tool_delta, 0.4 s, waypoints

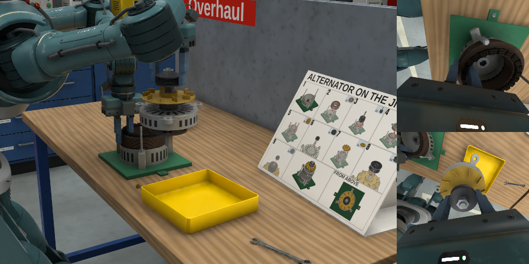R -65 252 1159, -1 100 0, 92 1 -38, 57. L -202 469 1370, -2 100 -1, 90 2 44, 20. Base. Camera 547, 0 31 95, 100 -1 0

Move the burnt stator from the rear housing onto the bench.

R499497489500500500491 L501496426498500499480 B500500500
